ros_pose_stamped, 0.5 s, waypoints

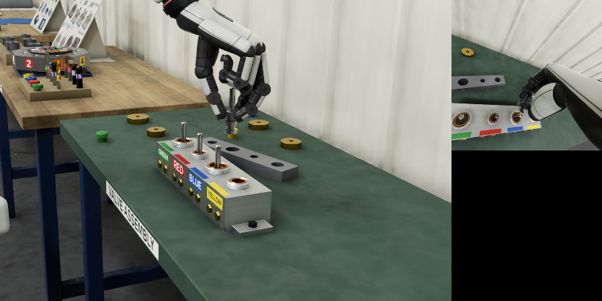R 406 -508 1014, 3 -2 -100, 68 -73 3, 9, tips 22 49 176, 34 79 178, 9 81 177, -15 61 80, -31 59 73. Base. Camera -371 -1202 1275, 71 64 -31, 68 -73 3
pose: {position: {x: 0.4058, y: -0.5082, z: 1.0138}, orientation: {x: 0.929, y: 0.368, z: 0.010, w: 0.015}}
gripper: {position: 0.0094}
thumb: {thumb_x: 0.0216, thumb_y: 0.0493, thumb_z: 0.1759}
index: {index_x: 0.0340, index_y: 0.0786, index_z: 0.1779}
middle: {middle_x: 0.0087, middle_y: 0.0813, middle_z: 0.1775}
ring: {ring_x: -0.0146, ring_y: 0.0608, ring_z: 0.0796}
little: {little_x: -0.0311, little_y: 0.0592, little_z: 0.0726}
base: {forward: 0.0000, left: 0.0000, turn_left: 0.000}

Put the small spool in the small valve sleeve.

pose: {position: {x: 0.3455, y: -0.5804, z: 0.9858}, orientation: {x: 0.929, y: 0.369, z: 0.008, w: 0.018}}
gripper: {position: 0.0000}
thumb: {thumb_x: 0.0225, thumb_y: 0.0633, thumb_z: 0.1715}
index: {index_x: 0.0324, index_y: 0.0726, index_z: 0.1751}
middle: {middle_x: 0.0084, middle_y: 0.0742, middle_z: 0.1744}
ring: {ring_x: -0.0150, ring_y: 0.0613, ring_z: 0.0792}
little: {little_x: -0.0304, little_y: 0.0591, little_z: 0.0727}
base: {forward: -0.0002, left: -0.0007, turn_left: 0.000}
